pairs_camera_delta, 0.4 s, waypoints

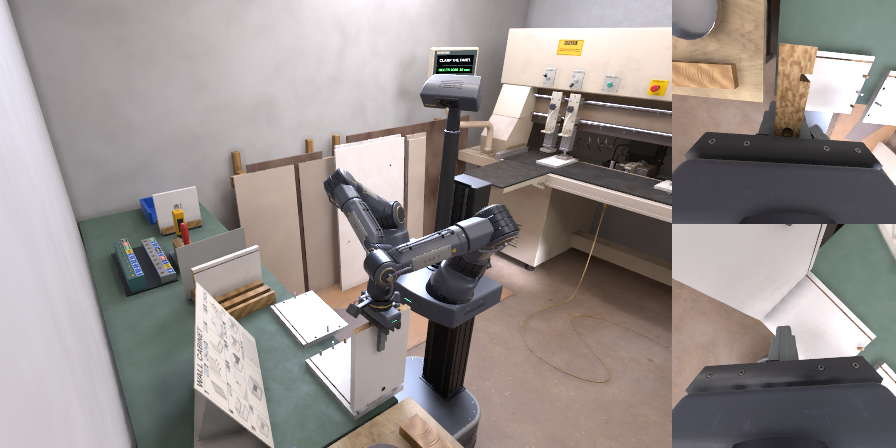R 125 315 1174, -3 100 -8, -100 -3 8, 0. L 105 304 1043, 0 91 42, -58 -35 74, 18. Base. Camera 946, -1 -90 -43

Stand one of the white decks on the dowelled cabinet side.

R: position x=+0 y=+0 z=+0 | L: position x=+1 y=+10 z=+5 rotation rx=-0.1 ry=-0.2 rz=-0.2 grip=-18 | base forward=+0 left=+0 turn_left=+0.0
